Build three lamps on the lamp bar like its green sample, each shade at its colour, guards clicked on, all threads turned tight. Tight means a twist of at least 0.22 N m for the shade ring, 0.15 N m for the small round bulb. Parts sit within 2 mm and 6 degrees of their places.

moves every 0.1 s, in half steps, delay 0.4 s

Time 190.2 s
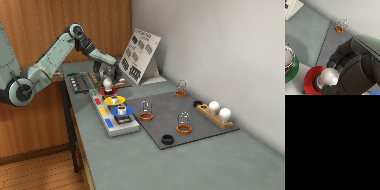C524 R457598519500600501600500499038t519527648i531584650m508584650r487551568e393574443

R498500498500496500500t501499500i500502500
Rt501497500i500503500m500503500
R500500502t500498500m500502500
Rm500502500r500499502
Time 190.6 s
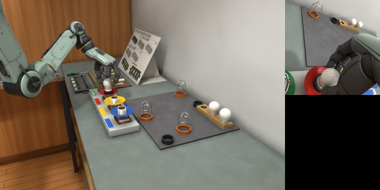C524 R457598519500600500597500476041t518526648i531585650m508586650r487551568e395573449

Rt500499500i500501500m500501500r500498506
R500500498500494500500i500501500r500499506
R500498498500464500500r500499507
R500496500500434502500r500499506
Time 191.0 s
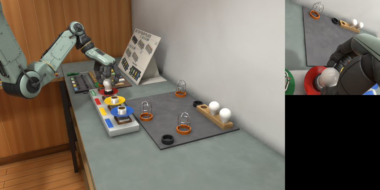C524 R457598519500600500597500477045t519524648i531588650m508589650r487551568e395573448

R500496498500424500500
R500496498502424500500r500500503
R500496498502426500500
R500496500502430500500
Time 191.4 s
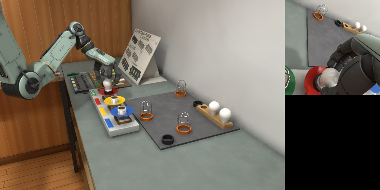C524 R457598519500600500600500495047t519523648i531589650m508589650r487549576e393574443

R500498500502432500500
R500498498502432500500
R500498498502432500500
R500498498502432500500
